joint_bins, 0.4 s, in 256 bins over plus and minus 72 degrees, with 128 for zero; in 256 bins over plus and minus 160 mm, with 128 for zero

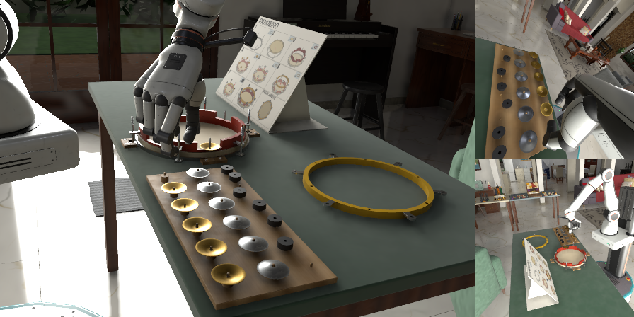R joints 23 9 130 -54 79 122, 325 -238 91, 1 1 -100, -85 -53 -2, 28, tips 24 32 154, 24 101 156, 9 62 105, -14 57 94, -30 55 84. Torso joints 489. Base. Camera -146 -936 426, 61 69 -38, 76 -64 6

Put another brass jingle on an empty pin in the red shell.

134 136 132 128 115 139 53 128 128 128 128 128 128 128 128 128 128 128 128 128 128 128 128 128 128 128
